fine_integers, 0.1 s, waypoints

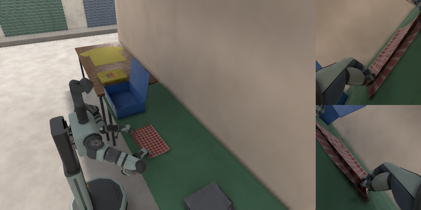R 450 -143 32, 58 20 -79, 75 26 61, 0, tips 12 35 105, 18 42 105, 2 39 106, -11 38 103. L 435 140 25, 59 -12 -80, -78 16 -61, 0, tips 12 -36 105, 18 -40 105, 4 -39 105, -11 -39 102. Base. Camera 18 -1154 1330, 37 71 -59, 89 -45 2
44981,-14333,3190,15473,21656,7367,0,1234,3483,10493,1807,4196,10547,221,3907,10579,-1086,3783,10253,43507,13956,2491,-16734,20475,-6893,0,1212,-3574,10493,1832,-4003,10484,392,-3944,10499,-1084,-3856,10170,0,0,0

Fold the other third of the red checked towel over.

44971,-14342,3187,15472,21653,7371,0,1687,6583,8812,1555,2389,9677,483,2870,10008,-1083,3825,10249,43507,13965,2497,-16784,20559,-6718,0,1622,-6644,8791,1516,-2295,9602,402,-3114,10006,-1082,-3915,10167,68,-5,-1
